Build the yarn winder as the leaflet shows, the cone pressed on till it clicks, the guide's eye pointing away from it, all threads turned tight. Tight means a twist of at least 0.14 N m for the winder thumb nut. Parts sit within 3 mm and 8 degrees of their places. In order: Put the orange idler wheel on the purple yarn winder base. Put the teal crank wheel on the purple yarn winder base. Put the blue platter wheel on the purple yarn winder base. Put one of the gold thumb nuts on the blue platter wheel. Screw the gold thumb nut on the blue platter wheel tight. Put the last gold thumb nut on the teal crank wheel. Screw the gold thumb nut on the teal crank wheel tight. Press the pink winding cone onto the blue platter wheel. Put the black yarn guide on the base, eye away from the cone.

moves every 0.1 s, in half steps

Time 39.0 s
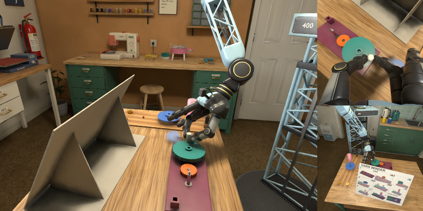C523 R531593404440575472454496589010t500483675i530608670m500516678r470608670e550446484

hold
hold
hold
hold
hold
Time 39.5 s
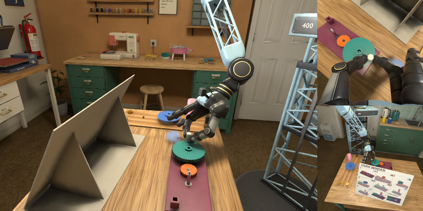C523 R530592404440575472454496589010t500482675i530608670m500516678r470608670e550445484

R501490498
R500480500
R500476500
R500480500
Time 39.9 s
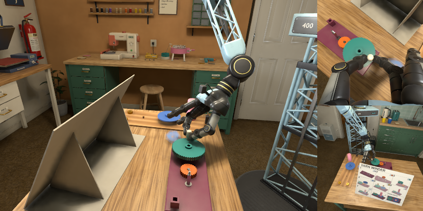C523 R530589404440575472454496589010t500482675i530608670m500516678r470608670e550442484

hold
R500496500
hold
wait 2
R500502500
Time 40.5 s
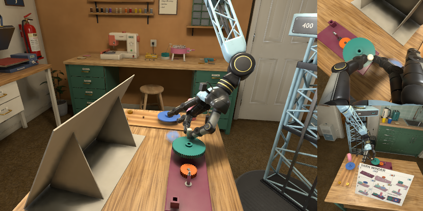C523 R530588404440575472454496589010t500482675i530608670m500516678r470608670e551441484

R502504501
R502506501
R502510501
R501512498
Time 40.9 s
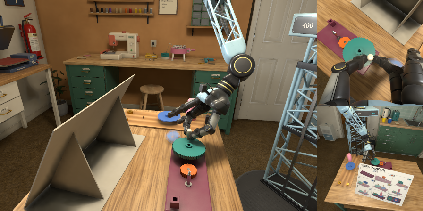C523 R531589404440575472454496589010t500482675i530608670m500516678r470608670e550442484

R501512498
R500510500
R502510501
R502510501
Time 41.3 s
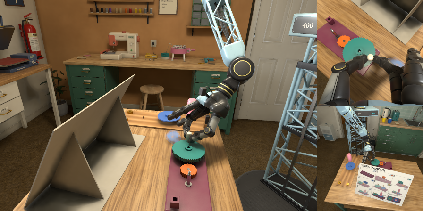C523 R531592404440575472454496589010t500482675i530608670m500516678r470608670e550445484

R500510500
R500512500
R500514500
R500512500
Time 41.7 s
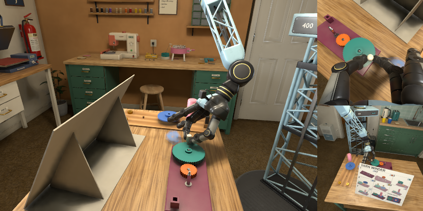C523 R531595404440575472454496589010t500482675i530608670m500516678r470608670e549448484

R500510500
R500510500
R502510501
R502512501
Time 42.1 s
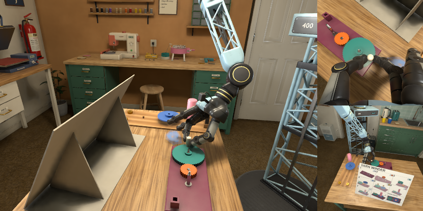C523 R531597404440575472454496589010t500482675i530608670m500516678r470608670e549450484

R500512500
R500498500
R501498498
hold
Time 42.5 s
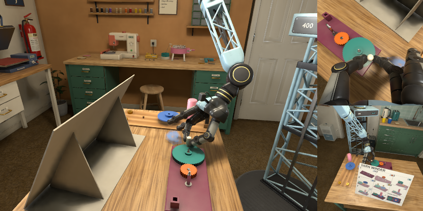C523 R531597404440575472454496589010t500482675i530608670m500516678r470608670e549450484

hold
hold
hold
R500500500
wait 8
Rt500511496m500477489
Rt500501500m500499500
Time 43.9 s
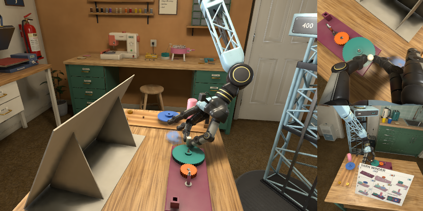C523 R531597404440575472454496589011t500482675i530608670m500516678r470608670e549450484

Rt500499500m500501500
hold
Rt500499499m500499499
Rm500500499
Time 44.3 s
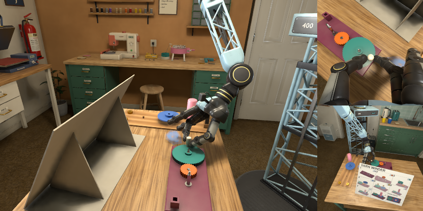C523 R531597404440575472454496589015t500480675i530608670m500519678r470608670e549450484

Rt500495500i500501499m500504499r500501499
Rt500489501i500508494m500510500r500508494
Rt500486501i500507495m500513500r500511492
Rt500486501i500515489m500512501r500510492
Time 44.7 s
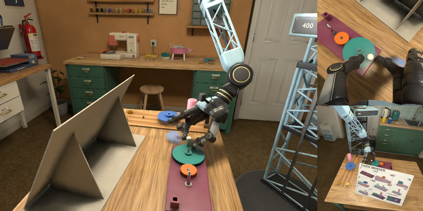C523 R531597404440575472454496589036t500469675i530612668m500529678r470614666e549450484

Rt500487500i500511491m500511500r500506495
Rt500488500i500509493m500511500r500505496
Rt500488500m500511500
Rt500488500i500505496m500511500
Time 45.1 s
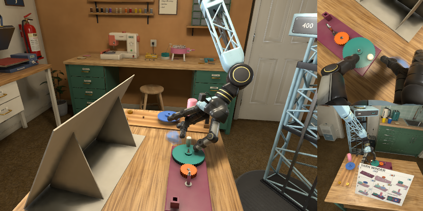C523 R531597404440575472454496589063t500455676i530622660m500542678r470618663e549450484

Rt500488500i500504496m500511500r500505496
Rt500487500m500512500r500505496
Rt500487500m500512500r500505496
Rt500487500i500503497m500512500r500504496
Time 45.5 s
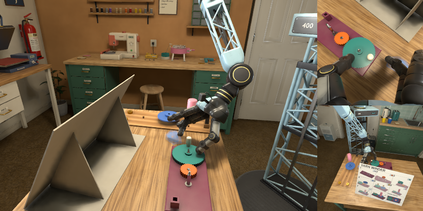C523 R531597404440575472454496589092t500441676i530621660m500556678r470622659e549450484

Rt500488500i500503497m500511500
Rt500488500m500511500
Rt500491500m500509500
Rt500495500i500503497
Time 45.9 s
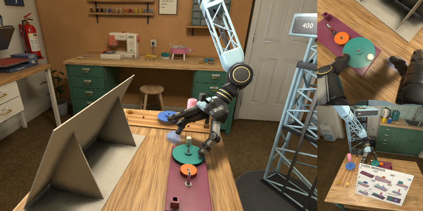C523 R531597404440575472454496589117t500429676i530620661m500569678r470624657e549450484

hold
Ri500503497
Ri500503497
Ri500503497
Ri500507494
hold
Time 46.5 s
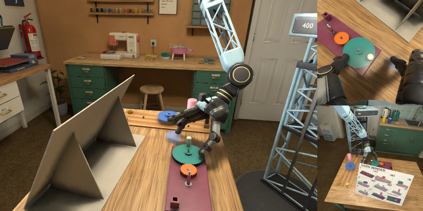C523 R531597404440575472454496589119t500428676i530618663m500570678r470624657e549450484

R500488500i500508493
R498468499i500503497
R495454515501506496500
R488450542504514489500
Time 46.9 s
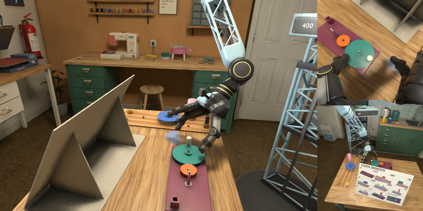C523 R530591405440576473456497590119t500428676i530624657m500570678r470624657e550444484

R480458571503516486500
R475472593503516486500
R472488609502514488500
R472494611504514489500
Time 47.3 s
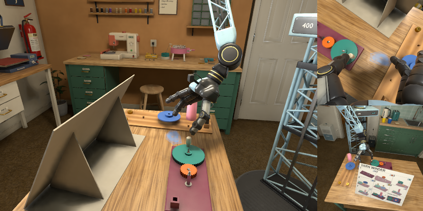C523 R526585424445581481466499594119t500428676i530625657m500570678r470624657e557429492

R473498611504514487500
R472498611504514487500
R471502613504514489500
R472506611504512489500
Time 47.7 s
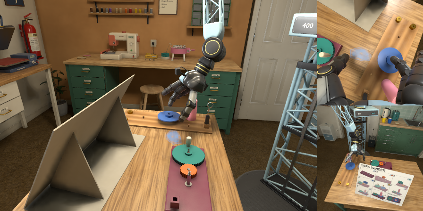C523 R520586447451586488476499597119t500428676i530625657m500570678r470624657e564421501

R475516599504514489500
R477530581504516487500
R486538554504514487500
R492536525503510491500
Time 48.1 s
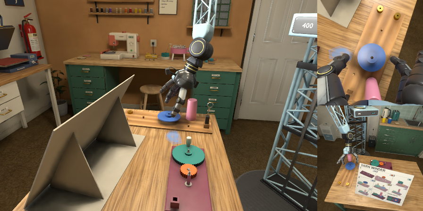C523 R516591465458591495485499599119t500428676i530625657m500570678r470624657e565420502

R500526506
R503514499
hold
hold
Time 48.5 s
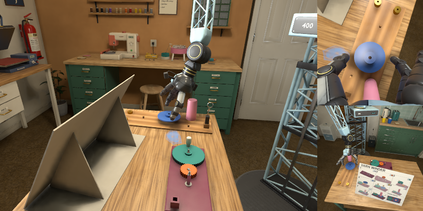C523 R516595465459591496487499599119t500428676i530625657m500570678r470624657e563423500

hold
hold
R500512500
R498524499
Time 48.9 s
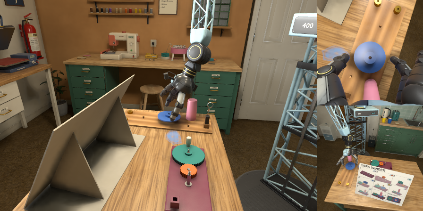C523 R516596465459591496487498599119t500428676i530625657m500570678r470624657e563424500

R498530499
R500526500
R502522501
R502518501
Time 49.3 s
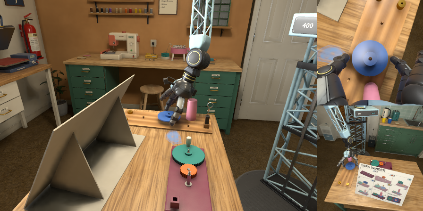C523 R516602465460591496487498599119t500428676i530625657m500570678r470624657e561429501

R500512500
hold
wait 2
Rt500503500m500497500
Rt500505500m500494500
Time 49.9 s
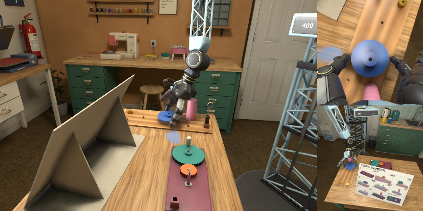C523 R516603465459591496487498599117t500429676i530625657m500569678r470624657e561431501

Rm500496500
Rm500496500
Rt500502500m500496500
Rt500502500m500495500
Rt500503500
Rt500504500m500500499
Rt500501500i500499501m500496500r500499501
Rt500504501i500494505m500491501r500495505
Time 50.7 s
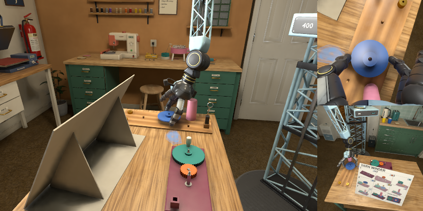C523 R516603465459591496487498599106t500434676i530625657m500563678r470624657e561431501

Rt500506501i500493506m500487501r500493506
Ri500492506m500489501r500493506
Rt500509500i500492506m500488500r500492506
Ri500492506r500492506
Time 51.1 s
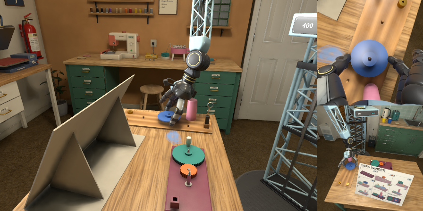C523 R516603466459591496487498599104t500434676i530616664m500561678r470616664e561431501

Ri500492505r500492506
Ri500492505r500492505
Rt500507501i500492505r500493505
R500492500t500512501i500492505m500482500r500496503
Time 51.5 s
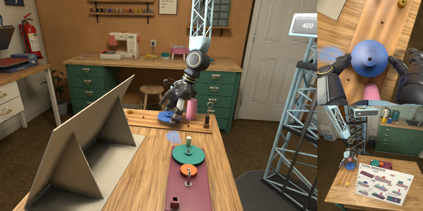C523 R516603465459591496487498599103t500434676i530606670m500561678r470607671e561431501

R500478500t500515501i500492505m500477499r500497502
R500462500500496500500i500493503r500502499
R501450498500494500500t500516500m500475498
R502436488500488500500i500497501r500502499
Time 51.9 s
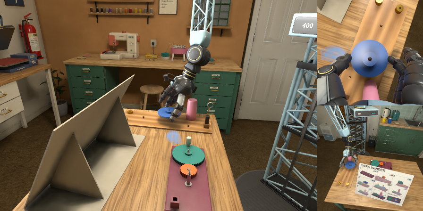C523 R516596465459591495485498599103t500435676i530597675m500561678r470607671e563424501

R501418473500482500500
R503418448498478499500i500498501r500500499
R506432424500478500500
R508456406500478500500
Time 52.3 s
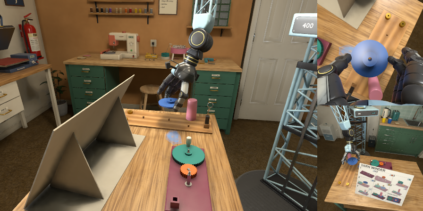C523 R517580456460591490471498596102t500435676i530595676m500561678r470604673e567409494

R506476392500478500500
R507490391500480500500
R509498389499482497500
R509500389499482497500
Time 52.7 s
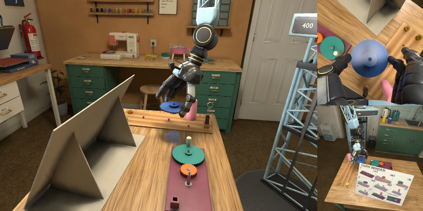C523 R518577433462591484458498591102t500435676i530595676m500561678r470602674e562406478

R509500389500482500500
R509498389500482500500
R509498389500482500500
R509498389500482500500
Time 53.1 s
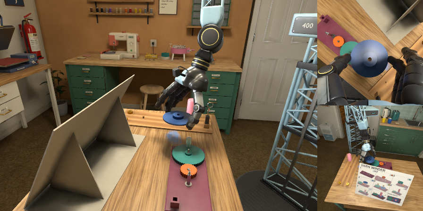C523 R520577409465591479446499584102t500435676i530595676m500560678r470602674e558406461

R509500389500480500500
R509500389500482500500
R509500391500484500500
R509502389498484499500
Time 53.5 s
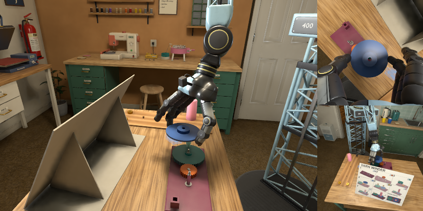C523 R522577386468592475436498577102t500435676i530595676m500560678r470602674e557407442

R509504389498484499500
R508514399499482502500
R507524416499480502500
R504532442500484500500
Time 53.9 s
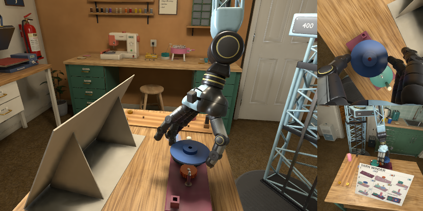C523 R524580365471591471426499568102t500435676i530595676m500560678r470602674e557411426

R502532475500490500500
R500524494
R502512501
hold
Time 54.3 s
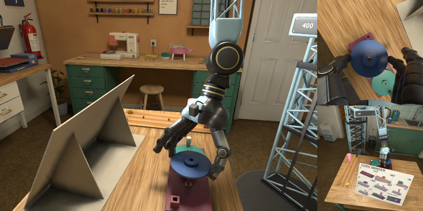C523 R524585361473591470423499564102t500435676i530595676m500560678r470602674e555416424

R500498500500498500500
hold
hold
hold
R501500503
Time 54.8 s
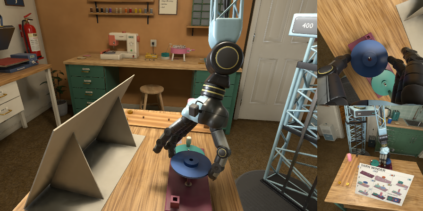C523 R524585361473591470423499564102t500435676i530595676m500560678r470602674e555416424

R501502504
R499504504502500501500
R499506504
R499506502
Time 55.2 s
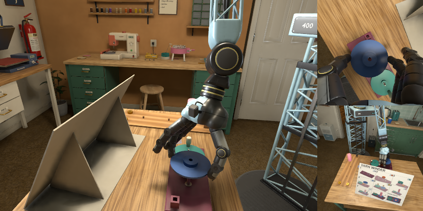C523 R524586362473592470423498564102t500435676i530595676m500560678r470602674e555416423

R501508503
R500510500
R501510498
R500510500
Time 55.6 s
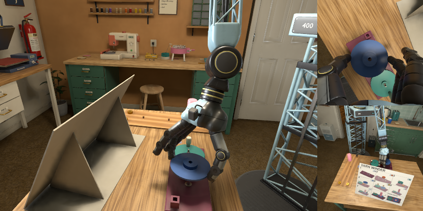C523 R524588362473592470423498564102t500435676i530595676m500560678r470602674e554418424

R500510500
R500510500
R500510500
R502510501
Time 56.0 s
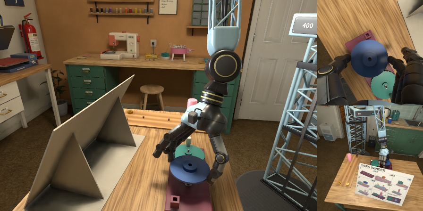C523 R524590362473592470423498564102t500435676i530595676m500560678r470602674e553420424

R502510501
R502510501
R500510500
R500510500
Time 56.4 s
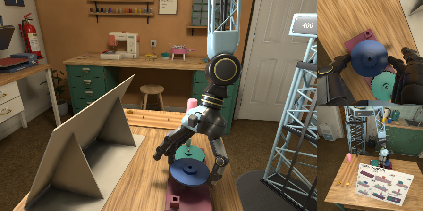C523 R524593362473592470423498564102t500435676i530595676m500560678r470602674e552423424

R500510500
R500512500
R500512500
R499510502
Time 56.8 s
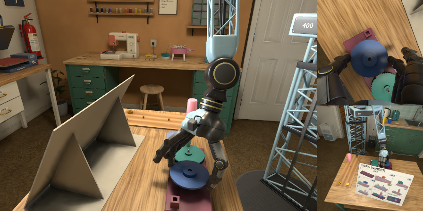C523 R524595362473592470423498564102t500435676i530595676m500560678r470602674e551425424

R500510500
R502510501
R502510501
R500510500
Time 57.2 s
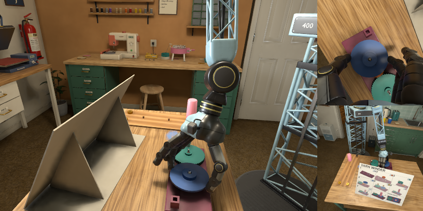C523 R524597362473592470423498564102t500435676i530595676m500560678r470602674e550427424

R500510500
R500512500
R499510502
R500498500
